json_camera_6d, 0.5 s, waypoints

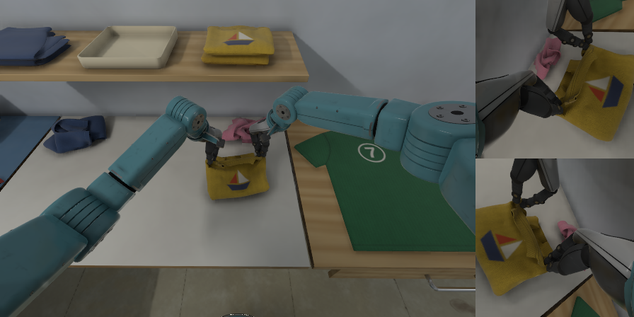R 75 -20 696, 11 76 64, -57 -48 67, 0, tips 12 39 125, 25 47 125, 5 54 126. L -78 0 681, -7 78 62, -33 57 -75, 0, tips 12 -38 125, 17 -53 126, 4 -54 125. Base. Head 0 50. Camera 605, 0 -65 -76
{"right": {"position": [0.075, -0.020, 0.696], "rotation": [-0.814, 0.437, -0.381, -0.570, -0.481, 0.666], "gripper": 0.000, "thumb": [0.012, 0.039, 0.125], "index": [0.025, 0.047, 0.125], "middle": [0.005, 0.054, 0.126]}, "left": {"position": [-0.078, 0.000, 0.681], "rotation": [0.943, 0.253, -0.217, -0.327, 0.571, -0.753], "gripper": 0.000, "thumb": [0.012, -0.038, 0.125], "index": [0.017, -0.053, 0.126], "middle": [0.004, -0.054, 0.125]}, "base": [0.000, 0.000, 0.000], "head": [-0.001, 0.867]}

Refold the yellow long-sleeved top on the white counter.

{"right": {"position": [0.074, -0.018, 0.706], "rotation": [-0.818, 0.440, -0.370, -0.558, -0.455, 0.694], "gripper": 0.000, "thumb": [0.018, 0.063, 0.115], "index": [0.020, 0.036, 0.119], "middle": [0.005, 0.045, 0.122]}, "left": {"position": [-0.079, 0.002, 0.690], "rotation": [0.948, 0.245, -0.204, -0.309, 0.544, -0.780], "gripper": 0.000, "thumb": [0.017, -0.062, 0.116], "index": [0.019, -0.037, 0.119], "middle": [0.005, -0.048, 0.123]}, "base": [0.000, 0.000, 0.000], "head": [-0.001, 0.864]}
